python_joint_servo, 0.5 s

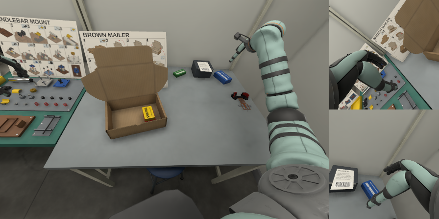R joints 40 65 15 85 58 -97 82, 589 -599 1033, 41 -1 -91, 52 -82 25, 81, tips 13 -8 104, 18 86 105, 3 87 105. L joints 104 89 -76 113 104 -58 45, 555 231 1064, 15 -8 -99, -89 42 -17, 52, tips 13 -7 105, 18 -72 106, 4 -72 105. Torso joints 183. Base. Head -22 40. Camera 176 -33 1295, 56 -29 -77, -37 -93 8
right.servo_j([0.705, 1.127, 0.263, 1.481, 1.013, -1.689, 1.427])
right.gripper.move(0.081)
right.move_thumb(0.013, -0.008, 0.104)
right.move_index(0.018, 0.086, 0.105)
right.move_middle(0.003, 0.087, 0.105)
left.servo_j([1.807, 1.556, -1.323, 1.970, 1.811, -1.015, 0.782])
left.gripper.move(0.052)
left.move_thumb(0.013, -0.007, 0.105)
left.move_index(0.018, -0.072, 0.106)
left.move_middle(0.004, -0.072, 0.105)
torso.move(0.183)
base.move(0.000, 0.000, 0.000)
head.move(-0.384, 0.697)

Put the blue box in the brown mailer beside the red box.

right.servo_j([0.761, 1.100, 0.262, 1.355, 0.827, -1.699, 1.663])
right.gripper.move(0.080)
right.move_thumb(0.013, -0.010, 0.104)
right.move_index(0.018, 0.088, 0.105)
right.move_middle(0.003, 0.089, 0.105)
left.move_thumb(0.013, -0.006, 0.105)
left.move_middle(0.003, -0.072, 0.105)
